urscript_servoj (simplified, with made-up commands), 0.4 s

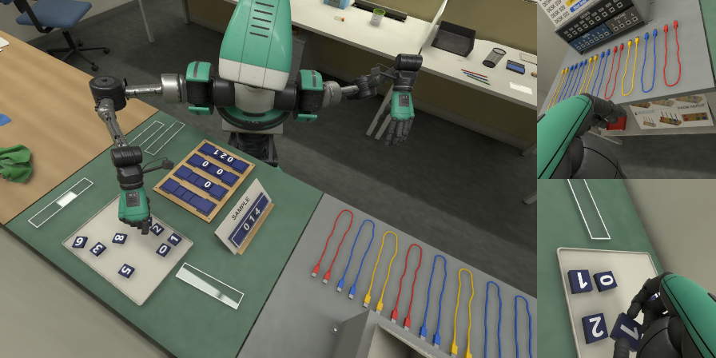R joints 132 74 -104 107 80 -61 23, 604 -316 58, 0 -6 -100, 98 21 -1, 14, tips 18 26 107, 17 66 108, 7 44 65, -10 40 58, -21 41 53. L joints 131 123 -57 125 108 -100 6, 301 459 216, 0 0 -100, -100 0 0, 96, tips 15 12 123, 21 -106 124, 4 -106 125, -13 -107 122, -28 -104 102. Torso joints 86. Base. Camera 973 -14 821, -59 8 -81, 1 100 9
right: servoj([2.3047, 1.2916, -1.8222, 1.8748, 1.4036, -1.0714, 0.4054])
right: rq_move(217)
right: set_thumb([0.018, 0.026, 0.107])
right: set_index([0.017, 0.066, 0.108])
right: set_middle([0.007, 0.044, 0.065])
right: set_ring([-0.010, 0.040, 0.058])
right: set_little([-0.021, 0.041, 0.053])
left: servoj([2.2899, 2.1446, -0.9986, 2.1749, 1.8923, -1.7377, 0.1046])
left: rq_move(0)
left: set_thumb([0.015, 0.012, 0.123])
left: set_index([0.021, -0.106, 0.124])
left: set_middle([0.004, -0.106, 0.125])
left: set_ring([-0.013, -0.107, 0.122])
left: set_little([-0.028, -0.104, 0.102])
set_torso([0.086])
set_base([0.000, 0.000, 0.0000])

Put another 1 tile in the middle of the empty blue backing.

right: servoj([2.2623, 1.4105, -1.7537, 2.1241, 1.6896, -1.0919, -0.1114])
right: rq_move(255)
right: set_thumb([0.017, 0.033, 0.104])
right: set_index([0.018, 0.059, 0.105])
right: set_middle([0.007, 0.045, 0.063])
right: set_ring([-0.010, 0.041, 0.057])
right: set_little([-0.022, 0.042, 0.051])
left: servoj([2.2898, 2.1454, -0.9999, 2.1761, 1.8914, -1.7365, 0.1042])
set_base([0.000, 0.000, 0.0002])
